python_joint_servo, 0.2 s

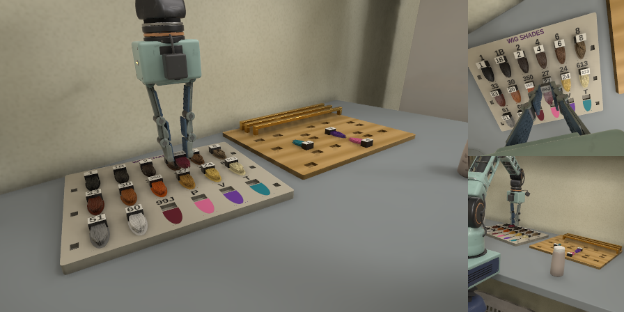R joints -19 44 -3 71 2 64 27, 610 185 82, 1 0 -100, -18 -98 0, 23. Torso joints 352. Base. Camera 156 405 275, 73 -56 -40, -62 -78 -4
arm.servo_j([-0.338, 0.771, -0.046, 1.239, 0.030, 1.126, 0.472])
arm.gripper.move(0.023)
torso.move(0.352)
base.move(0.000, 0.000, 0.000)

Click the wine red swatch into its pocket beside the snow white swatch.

arm.servo_j([-0.415, 0.707, -0.043, 1.362, 0.030, 1.071, 0.557])
arm.gripper.move(0.000)
